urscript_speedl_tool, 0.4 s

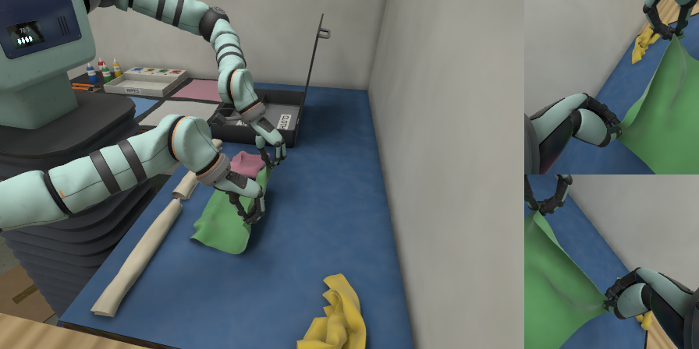R -32 422 449, -1 100 0, 100 1 -8, 0, tips 11 39 102, 18 46 105, 3 45 104. L 19 423 643, 0 100 0, -88 0 48, 0, tips 13 -36 102, 18 -47 104, 3 -45 104. Base. Camera 527, 0 58 81, 100 0 0

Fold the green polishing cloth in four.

speedl(in_tool([-0.011, 0.068, 0.039, 0.00, 0.00, 0.00]), a=5) # right
rq_move(255) # right
set_thumb([0.000, 0.000, 0.000]) # right
set_index([0.000, 0.000, 0.000]) # right
set_middle([0.000, 0.000, 0.000]) # right
speedl(in_tool([-0.017, -0.067, 0.040, 0.00, 0.00, 0.00]), a=5) # left
rq_move(255) # left
set_thumb([0.000, 0.000, 0.000]) # left
set_index([0.000, 0.000, 0.000]) # left
set_middle([0.000, 0.000, 0.000]) # left
set_base([0.000, 0.000, 0.000])
